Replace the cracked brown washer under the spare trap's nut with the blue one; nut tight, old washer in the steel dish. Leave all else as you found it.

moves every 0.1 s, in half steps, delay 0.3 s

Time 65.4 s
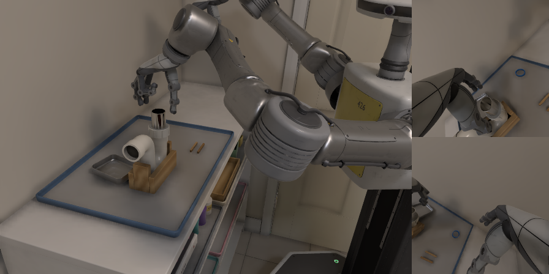C527 R498550506500600500406500535104t509490633i526612635m507613635r489543572e547527576 L472583452500600500584500446078t511495634i526400636m506402635r489457572e533559363

L502552500t501497500i500505500m500504500
L504546500t501494500i500509500m500506500
L504538502500500500500t501491500i500511500m500509500e500518496
L504522500t502489500i500511500m500511500
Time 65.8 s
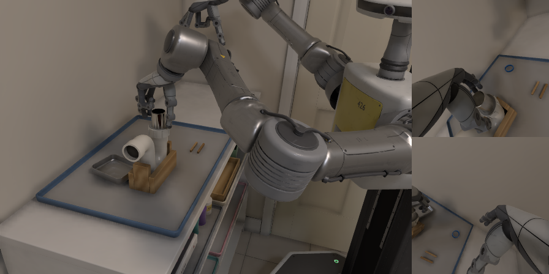C527 R498550506500600500406500535104t509490633i526612635m507613635r489543572e547527576 L472593452500600500575500434071t512492634i526404636m506406635r489457572e533566361

Lt502490500i500511500m500511500
Lt500499500i500501500m501500500r500500499
Lt500487498i499504499m500504498r500500497
Lt502475495i499510498m500509496
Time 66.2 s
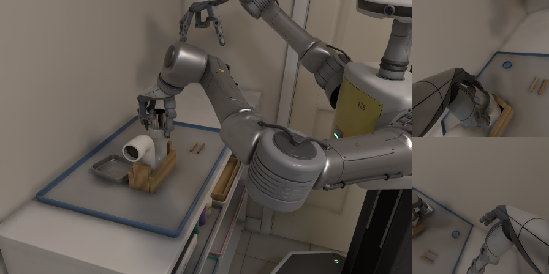C527 R498550506500600500406500535104t509490633i526612635m507613635r489543572e547527576 L472599452500600500575500433052t513484634i526415636m506416636r489457572e533568360

Lt502470493i499514498m499514496r500500497
L504496500500498500500t502472494r500500497
L502496500500488500500t502469493i498518497m500517496r500500497
L502496500500478500500t502469493r500500497
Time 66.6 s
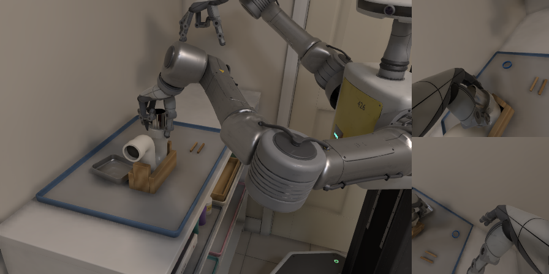C527 R498550506500600500406500535104t509490633i526612635m507613635r489543572e547527576 L472599452500600500575500434050t513482634i526415635m507415635r489457569e533568360

L502498500500466500500t502469492r500499497
L504498500500460502500t502468492r500499497
L504498500500462502500t502468492r500499497
L504498500500470500500t502468492r500499497
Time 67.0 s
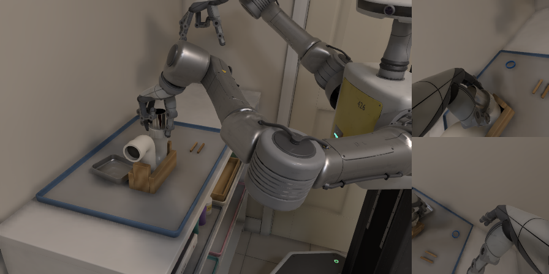C527 R498550506500600500406500535104t509490633i526612635m507613635r489543572e547527576 L472599452501600500583500445050t513482634i526416635m507416635r489456565e533568361

L502498500498482500500t502468492
Lt502468492r500499498
Lt502468492r500498499
Lt502468492
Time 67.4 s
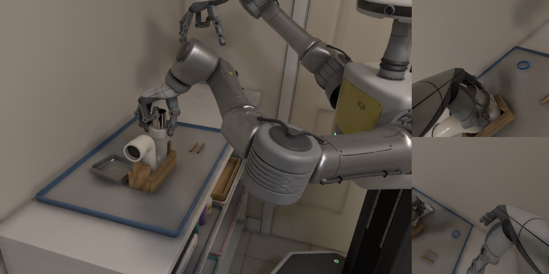C527 R498550506500600500406500535104t509490633i526612635m507613635r489543572e547527576 L472599452500600500593500464050t513482634i526416635m507416635r489455561e532567363

L504498498500496500500t502470493i498516498m499515497
L504498498500476500500t502474494i498514498m499513497
L504498500500452500500t502476495i499513498m500512497
L504498500500426500500t501478496i499512498m500511497
L502498500500410500500t501479496i499511498e475480567
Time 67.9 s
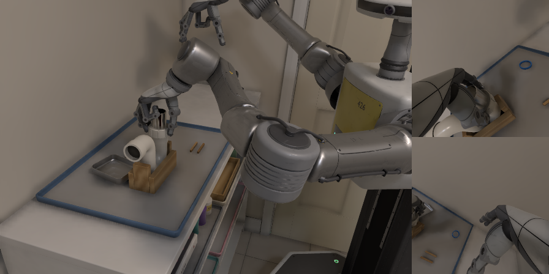C527 R498550506500600500406500535104t509490633i526612635m507613635r489543572e547527576 L472599452500600500594500467050t513482634i526416635m507416635r489453560e532566364

L502498500500404500500t501480497m500510498e475468579
L504498502498404498500t501480497i499510499e485432585
L504498500498402498500t501479496e496404592
L504498500498402500500t501478496i498511499e506394600
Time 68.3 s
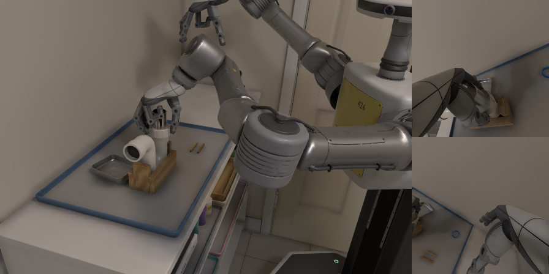C527 R498550506500600500406500535104t509490633i526612635m507613635r489543572e547527576 L472598452500600501598500519050t513483634i526416635m507416635r489453560e527562375

L504498498498402500500t501478496e512404608
L504498498498404500500t502478496m499511498e519416613
L504498498500416500500t502477495m499511497e520434607
L502498498500432500500t501482497i499509499m500508498e520454593
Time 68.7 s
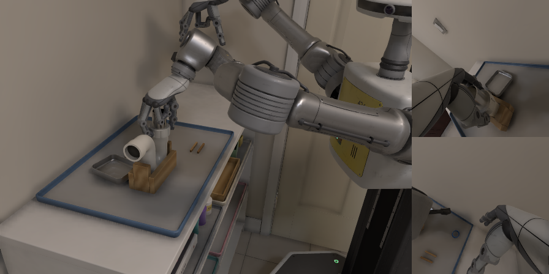C527 R498550506500600500406500535104t509490633i526612635m507613635r489543572e547527576 L472598453500600500565500576050t513483634i526416635m507416635r489453560e528542394

L502498498500460500500t500494500i500503500m500503500e515474563
L502498498500488500500t500501500i500499500m501500500e509484532
L504498498500510500500m500499500e508484510
L504498496500528500500i500499500m500499500e508484492
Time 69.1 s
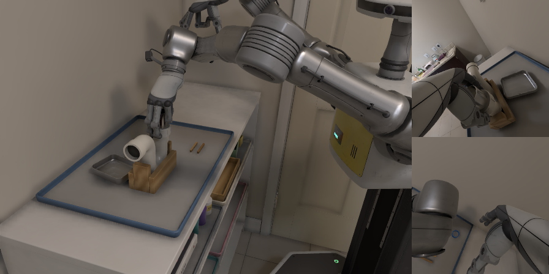C527 R498550506500600500406500535104t509490633i526612635m507613635r489543572e547527575 L472598453500600500515500599051t513483634i526416636m507416635r489453560e533531411

L502498498500560500500t500501500i500499500m500499500
L502498496500590500500t500502500i500497500m500497500
L502498496500604500500t499506500i500494500m500494500r500501503
L504498496502608502500t499504500i500496500r500503507
